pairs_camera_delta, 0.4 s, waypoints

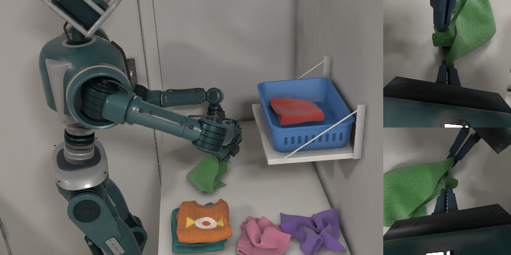R 124 109 1920, 2 52 85, 66 -65 38, 4. L 98 89 2006, 5 100 2, -100 5 4, 4. Base. Camera 1845, -8 -88 -48

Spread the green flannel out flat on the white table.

R: position x=-2 y=-2 z=-11 rotation rx=-0.9 ry=+1.6 rz=+2.3 grip=-1 | L: position x=-1 y=-10 z=-2 rotation rx=-0.4 ry=+0.0 rz=+0.0 grip=-4 | base forward=+0 left=+0 turn_left=+0.0
